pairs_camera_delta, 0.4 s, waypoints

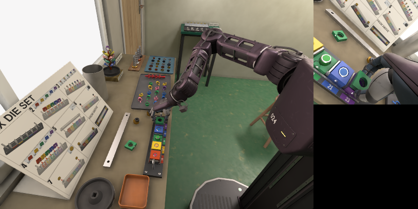R 13 69 740, -3 78 63, -99 -10 8, 31, tips 13 17 105, 20 61 106, 5 61 105, -8 35 48, -18 34 43. Camera 568, 3 -78 -63

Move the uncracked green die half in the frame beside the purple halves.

position x=+0 y=+3 z=+2 rotation rx=-0.1 ry=+0.4 rz=+0.3 grip=+8 thumb thumb_x=+0 thumb_y=-5 thumb_z=+0 index index_x=+0 index_y=+4 index_z=+0 middle middle_x=+0 middle_y=+4 middle_z=+0 ring ring_x=+0 ring_y=+0 ring_z=+0 little little_x=+0 little_y=+0 little_z=+0
